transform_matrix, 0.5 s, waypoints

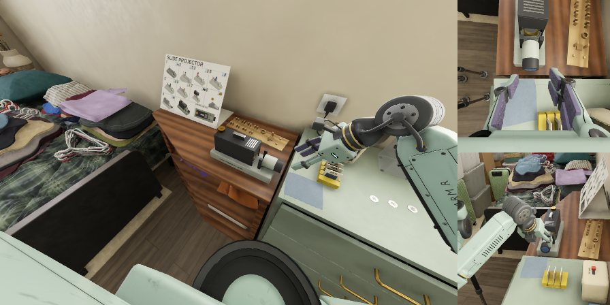R 609 -75 961, 21 46 -86, 97 -19 14, 56. Camera 231 27 1322, 65 24 -72, 34 -94 0
matrix: 0.103 0.972 0.212 0.609 0.864 -0.193 0.465 -0.075 0.493 0.135 -0.860 0.961; gripper: 0.056

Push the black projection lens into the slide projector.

matrix: 0.103 0.972 0.210 0.607 0.864 -0.193 0.465 -0.087 0.492 0.134 -0.860 0.981
